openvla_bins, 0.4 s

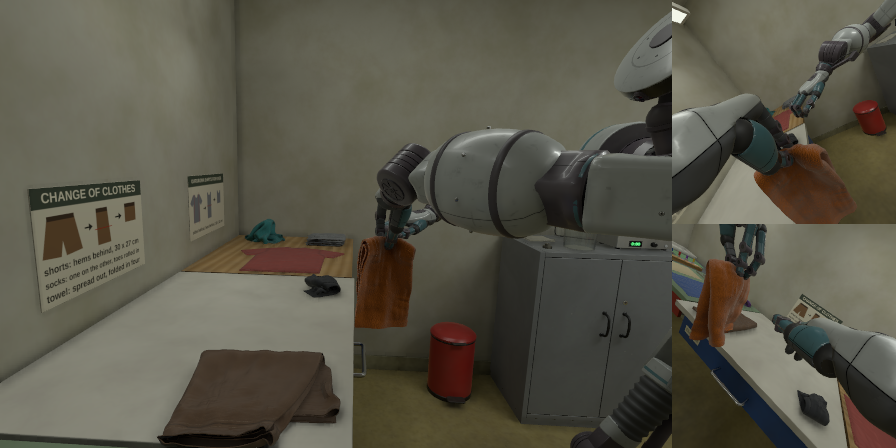R 186 89 1132, -41 91 -1, -84 -38 -40, 0, tips 84 118 98, 33 101 129, 7 105 137. L 122 32 872, -7 83 56, 8 56 -82, 2, tips 21 -42 154, 31 -64 155, 6 -64 155. Base. Camera 1291, 2 -99 -16

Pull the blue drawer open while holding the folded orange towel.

125 170 115 119 140 160 0 128 128 128 128 128 128 128 128 128 128 128 128 128 128 128 0 128 128 128 128 128 128 128 128 128 128 128 128
